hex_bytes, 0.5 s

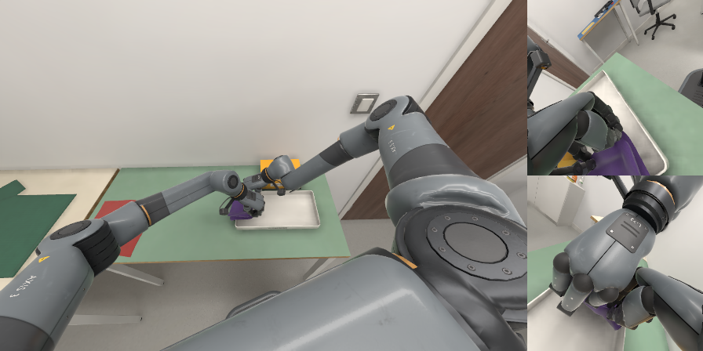R -58 657 411, -13 99 -1, -99 -13 -2, 0, tips 16 38 124, 24 52 125, 6 50 124, -14 42 56. L -46 658 334, -14 99 4, -99 -14 -1, 0, tips 16 -45 122, 24 -53 122, 6 -54 124, -14 -43 56. Base. Camera 738, 0 78 63, 100 0 0

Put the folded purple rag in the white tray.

80151798D5187FF7F9FFF80080080080080080080080080080080080080F5139A1516809820FFF800800800800800800800800800800800800800800800
